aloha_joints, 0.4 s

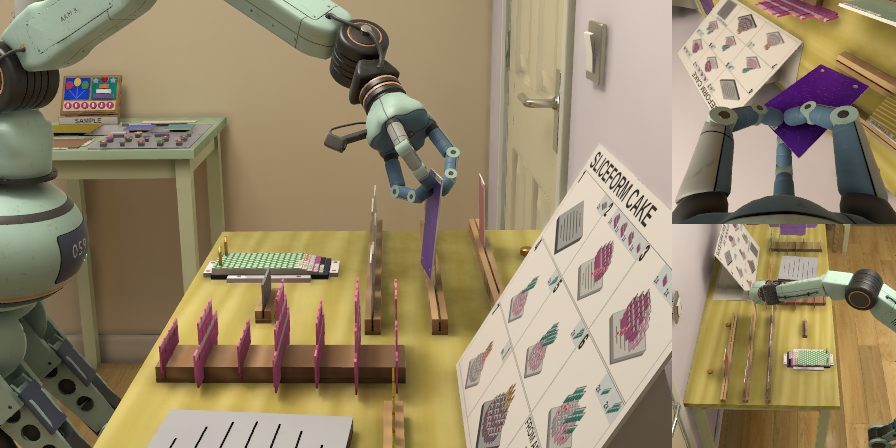R joints 23 46 65 -62 31 -48, 664 -422 181, 39 -70 -60, 42 71 -56, 3, tips 0 -10 133, 9 4 133, -7 4 143. Torso joints 258. Base. Camera 602 -1570 463, -5 96 -27, 100 5 -2
[0.401, 0.806, 1.138, -1.087, 0.545, -0.840, 0.02, 0.000, -0.010, 0.133, 0.009, 0.004, 0.133, -0.007, 0.004, 0.143, 0.258, 0.000, 0.000, 0.000]

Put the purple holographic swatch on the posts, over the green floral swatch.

[0.386, 0.732, 1.097, -0.854, 0.846, -1.238, 0.00, 0.000, -0.009, 0.133, 0.008, 0.004, 0.133, -0.002, 0.001, 0.140, 0.258, 0.000, 0.000, 0.000]
